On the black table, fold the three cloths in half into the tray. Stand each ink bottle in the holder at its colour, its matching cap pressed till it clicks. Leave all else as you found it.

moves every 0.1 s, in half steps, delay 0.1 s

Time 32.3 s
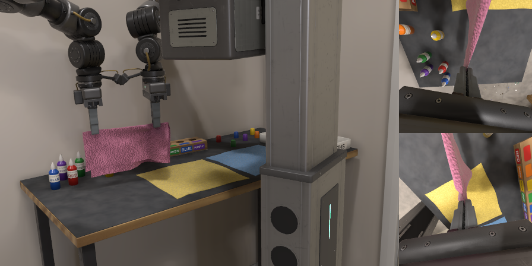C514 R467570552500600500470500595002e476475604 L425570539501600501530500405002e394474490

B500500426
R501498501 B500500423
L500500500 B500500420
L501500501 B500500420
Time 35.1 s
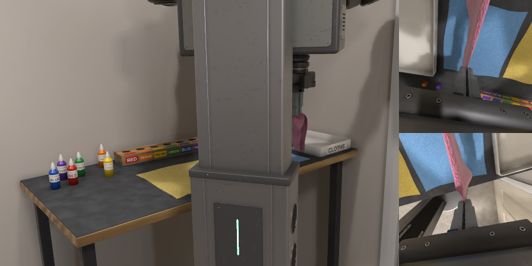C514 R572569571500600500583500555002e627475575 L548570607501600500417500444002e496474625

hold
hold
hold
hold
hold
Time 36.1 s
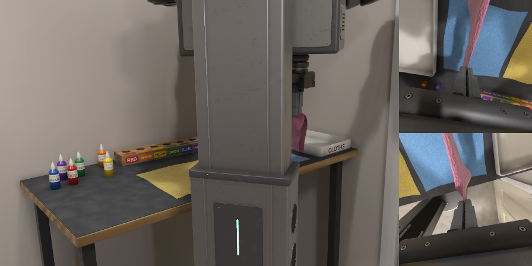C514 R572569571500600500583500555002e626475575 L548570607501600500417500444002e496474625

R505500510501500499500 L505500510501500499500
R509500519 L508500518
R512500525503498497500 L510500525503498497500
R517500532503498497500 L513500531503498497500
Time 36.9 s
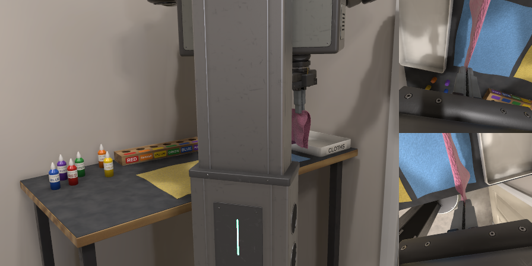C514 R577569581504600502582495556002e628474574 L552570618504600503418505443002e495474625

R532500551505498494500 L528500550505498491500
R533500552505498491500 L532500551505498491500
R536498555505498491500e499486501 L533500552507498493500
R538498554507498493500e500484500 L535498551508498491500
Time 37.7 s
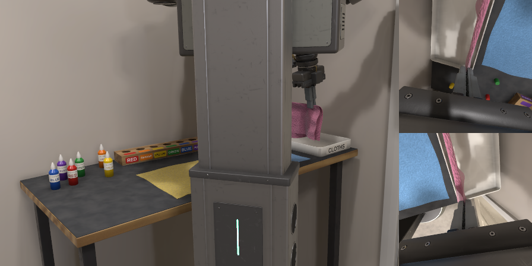C514 R593569603515598511580482558002e629470574 L567569639515598511421519442002e501476624

R546498542507500490500 L544500541508498491500e527502492
R546500539507500490500 L545500536507500490500
R544500535507500490500 L544500535507500490500
R542502531507500493500 L541502532507500493500
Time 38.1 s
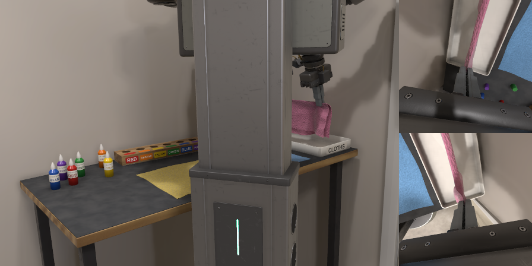C514 R602569612521596515578474557002e630470573 L576570647522596515422526443002e506477622

R541506529507500493500 L540504531507500493500
R538508527507500493500 L538506527507500493500
R532506524507500493500 L534508525507500493500
R528506520504500493500e497500500 L529506521505500494500
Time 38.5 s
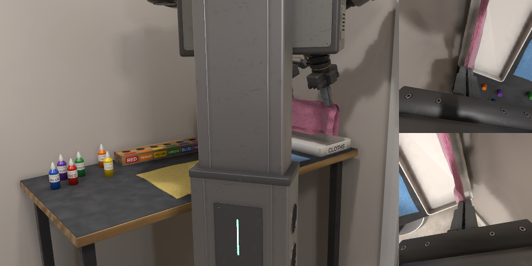C514 R611571618526595519576467556002e631471573 L585571653526594519424533444002e512480620

R523504519504500493500e494500503 L522504517505500494500
R516502515e496500502 L518502513
R512502508503500497500 L510502509503500497500
R506502503 L507502504
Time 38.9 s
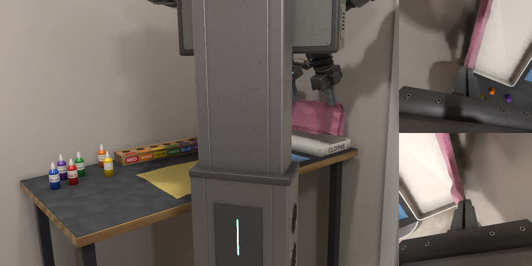C514 R615572621530593522575463555002e631471573 L589572656530593522425537445002e516482618

hold
hold
L499500499
hold
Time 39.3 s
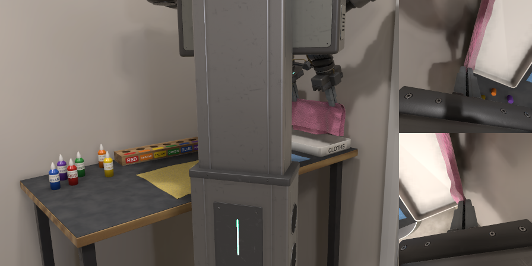C514 R616572621530593522575463555002e631471573 L590572657530593522425537445002e517483618

hold
hold
hold
hold
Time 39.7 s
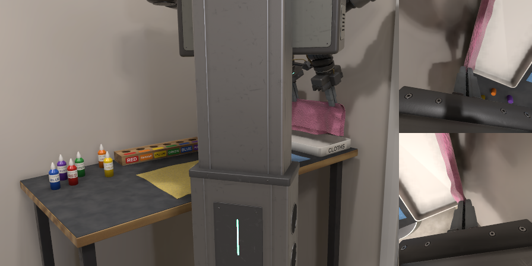C514 R615572621530593522575463555002e631471573 L590572657530593522425537445002e517483618

hold
hold
hold
hold
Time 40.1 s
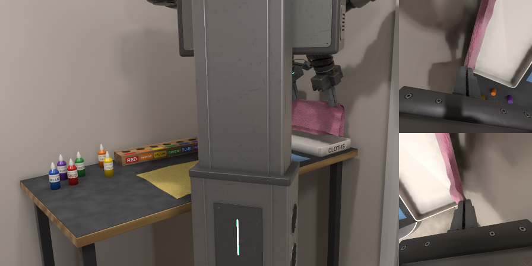C514 R615572621530593522575463555002e631471573 L589572657530593522425537445002e517483618

hold
R501506501 L501506501
R504512501 L504512501
R504518501 L504518501
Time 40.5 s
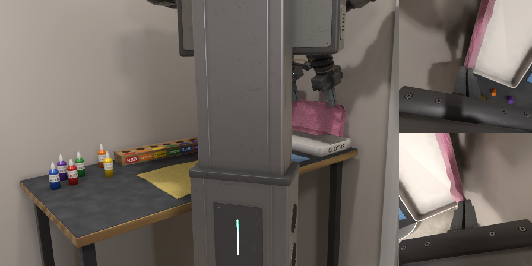C514 R616572622530593522575463555002e631472573 L590573657530593522425537445002e517483618

R504518501 L503518503
R501520501 L501520501
R500522500 L500520500
R500524500 L500522500
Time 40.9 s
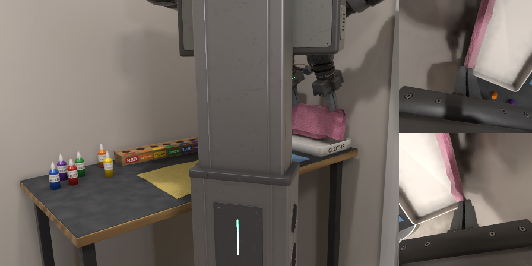C514 R616576622530593522575463555002e630475573 L590577657530593522425537445002e519486616

R500524500 L500524500
R499526499 L499526499
R497526497 L496526496
R491524492 L490524493
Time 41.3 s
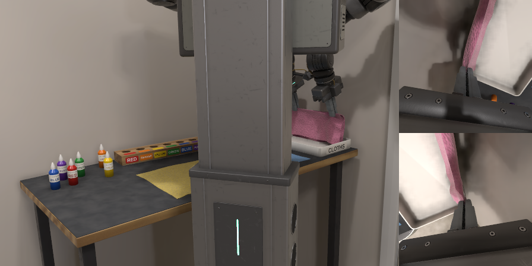C514 R616582622530593522575463555002e629479573 L590582657530593522425537445002e520490615

R484518488 L485518489
R479516484 L481516485
R478516483 L478516483
R477516484 L477516484
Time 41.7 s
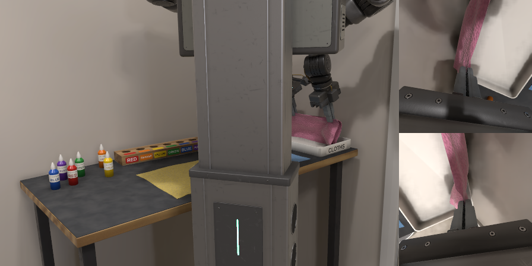C514 R613586619530593522575463555002e628482574 L587586655530593522425537445002e517492616

R478516485e487508502 L479516484
R479518484e487506502 L478518485
R479518484500498500500 L479518484499500499500
R479520484 L479520484
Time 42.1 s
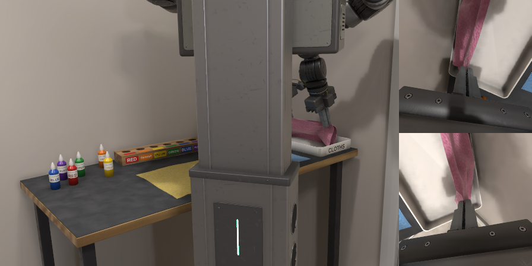C514 R608590616530593522575463555002e625485574 L582590651530593522425537445002e512494618

R479522484499500501500 L481520485499500501500e485506502
R482522487 L481522485e490506502
R482522487 L482522487e490508502
R482522487499500501500 L482524487499500501500
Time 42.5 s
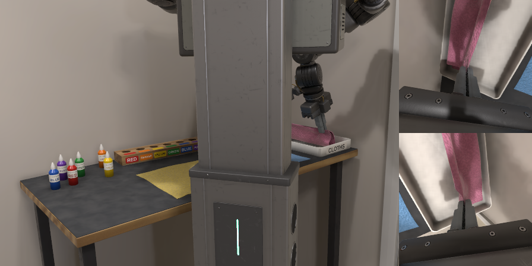C514 R604594613529593522575464555002e623488574 L578594648530593522425537445002e508495619

R482520487e500524494 L482520487
R484520488499500501500e501530493 L484520488499500501500
R487522488e498530493 L485522489
R487522491499500501500 L487522491499500501500
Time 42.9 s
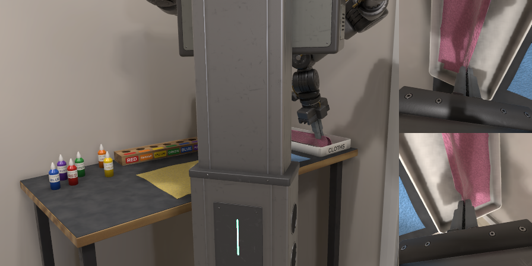C514 R601598611528594521575465555002e622493573 L575598646529594521425535444002e506498619

R487520491 L487522491499500501500
R487518491 L488518492
R490518491 L488518492
R491518492 L490518491
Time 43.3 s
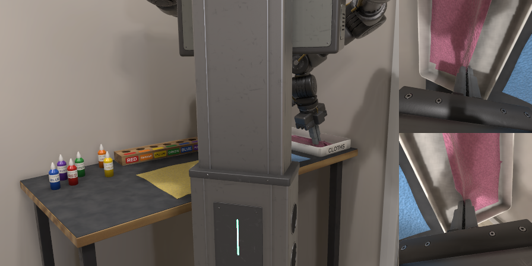C514 R598603609528594520575466556002e620498573 L572603644528594520425534444002e504500619

R493518493 L491516492
R493516493 L493514493
R493512496 L494512495
hold
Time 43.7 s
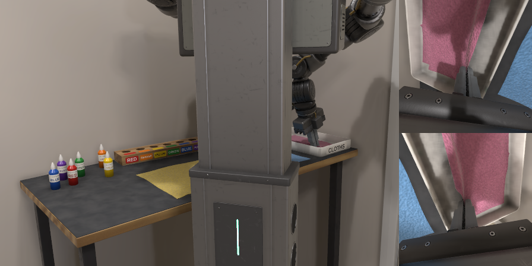C514 R597606607528594520576466556002e618501572 L571606642528594520424534444002e503503618

hold
L500500500
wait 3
R499500499499500504500 L499500499499500501500
R497502497497500506500 L497500497497500506500
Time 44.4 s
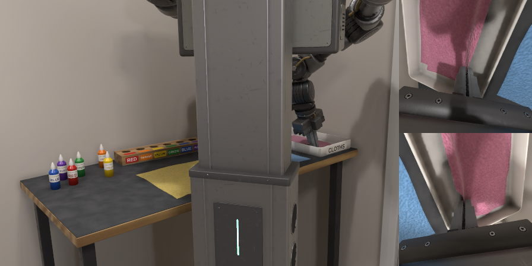C514 R596607607527594520576466556002e618501572 L570607642528594520424534444002e503503618

R497502494495500506500 L496500496496500507500
R495502493493500507500 L494500495495500509500
R494500495496500507500 L493502496493500507500
R494500497496500507500 L494502497495500506500
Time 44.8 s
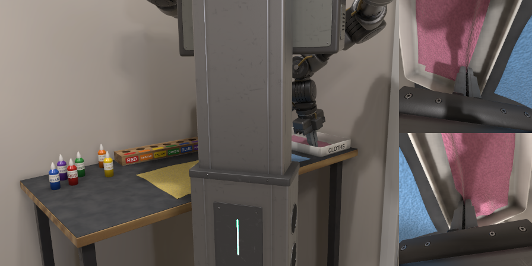C514 R595607606523596517577472557002e620501571 L569607641523596517423528443002e505503617

R497500497
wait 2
R500500500
hold
R500500500500500500514 L500498500500500500514
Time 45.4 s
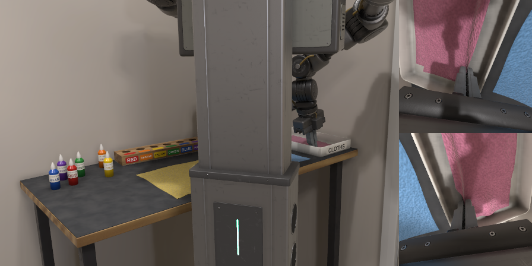C514 R595607606520597516578474557002e621501571 L569607641521597515422526443002e506503617

hold
L500500500
hold
hold
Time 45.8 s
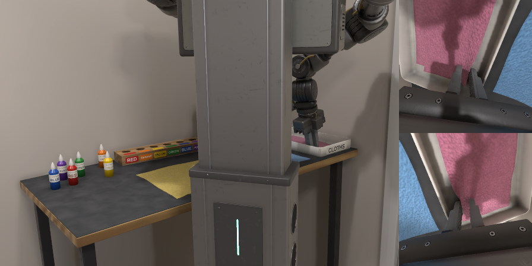C514 R595607606520597516578474557016e621501571 L569607641521597515422526443016e506503617

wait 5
R497488497 L497488497
R494476495 L496476496501500501500
R493466493 L493466496
R491464495499500499506 L493464493500500500506
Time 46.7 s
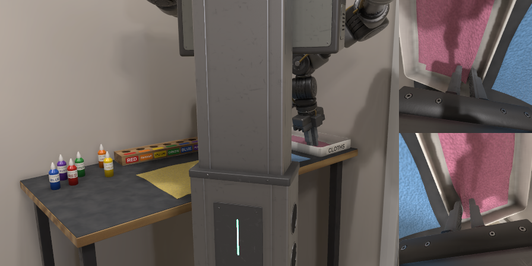C514 R594604605520597516578474557016e622500572 L568604641521597516422526443016e505501618

R491464495497502500500e500470508 L490462493499500501500
R490464493497500503514 L491464492496500504512
R491468492496500504500 L488468492496500507500
R491472492495500506500 L491472492496500507500
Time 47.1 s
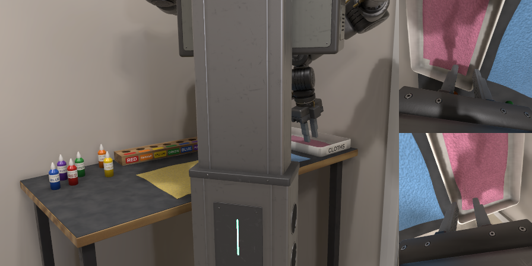C514 R592597604519597514578476558030e623494573 L566597639519597514422524442030e502496621

R494484495 L494484495
hold
hold
hold
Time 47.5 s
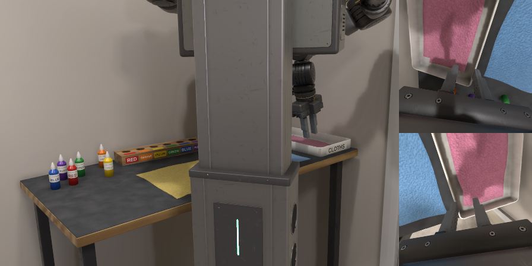C514 R591594603517598512579479558030e624492573 L565594638516598513421521442030e502493621

R490500493499500501506 L493500493497500503506e500494500
R479500484497500506512 L482500484496500504512e494490503
R469500474496502507500 L472500477495502506500
R465500470493502507504 L463500472493502507506
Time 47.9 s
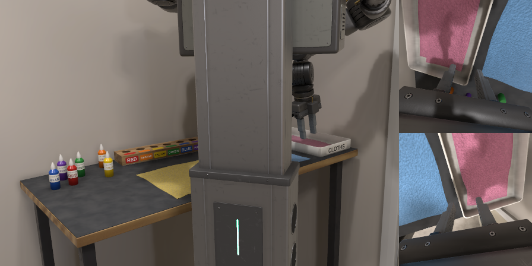C514 R588594601515598511579482558042e624492573 L563594637514598511421518442042e502492622

R455500467492502509500 L459500468493502507500
R453502462493502510500 L455502467493502510500
R450502460495502509500 L452502464493502510500
R449504458495500509500 L450502460492502509500
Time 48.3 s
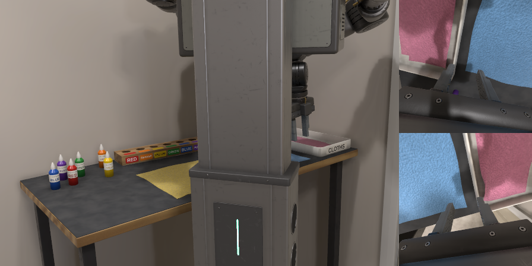C514 R579594594509599506581489557046e623494573 L554594630508599506419511442046e498491623

R444508457495500509500e477514501 L447506457493500507500
R441512454493502507500e472516501 L443512456493500507500
R441518454493502507500 L443520456495502506500
R446524456495502506500 L444526457495502506500
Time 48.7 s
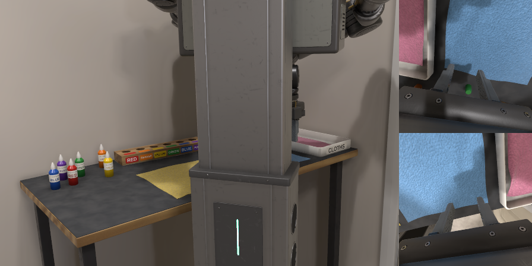C514 R567596585503600502582496557046e618497573 L543596621503600502418504443046e491491624

R453528462497500506500 L455530464497502506500
R460532469499500504500 L463532469
R474532479 L476534478499500501500e490518496
R485532486 L484532488
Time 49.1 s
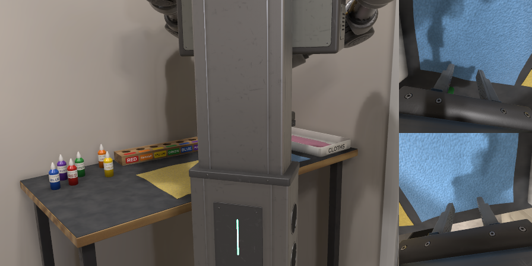C514 R558602578500600500582500557046e612504572 L534602614500600500418500443046e485496623

R491532492 L490530493
R494528497 L494528495
R497516497 L497518497
hold
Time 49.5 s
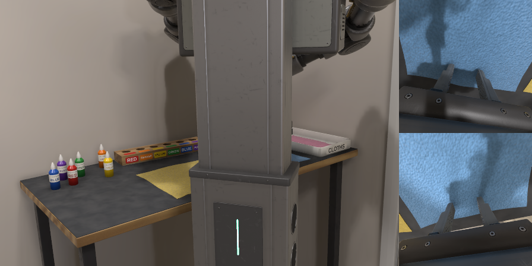C514 R556608576500600500582500557046e609509570 L532608613500600500418500443046e485500622

R500500500
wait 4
R500502500 L500502500
R500504500 L500504500
R500506500 L499504499
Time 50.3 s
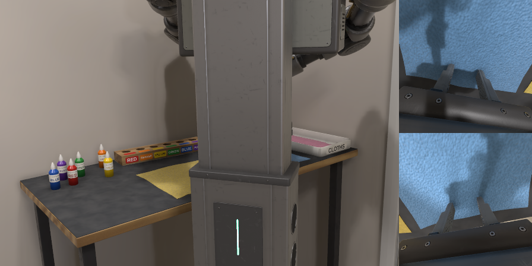C514 R556609576500600500582500557046e609510570 L532609613500600500418500443046e485500622

R500504500 L500504500
R501504499 L500506500
R501504499 L500506500
R500506500 L500506500
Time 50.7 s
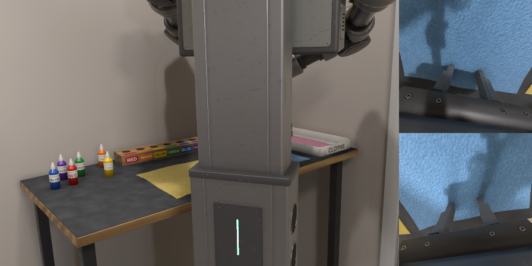C514 R556610576500600500582500557046e609511570 L531610613500600500418500443046e485501622

R500508500
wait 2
R500506500500500500494 L500506500500500500495
hold
R500504500 L500504500
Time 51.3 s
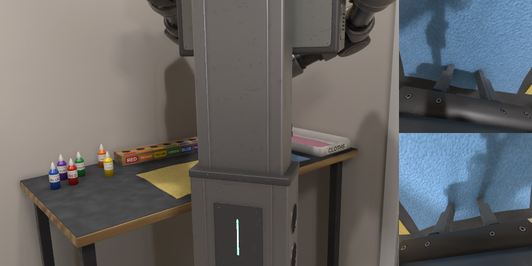C514 R556610576500600500582500557046e609511570 L531610613500600500418500443046e485501622

hold
hold
hold
R501506499500500500495 L500504500499500499495
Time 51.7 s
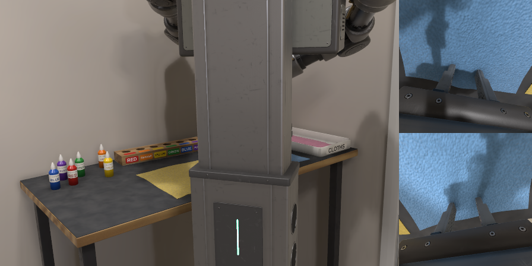C514 R556610576500600500582500557041e609511570 L531610613500600500418500443041e485501622

hold
L500506500
R501504499
R501504499499500501495 L500504500500500500494
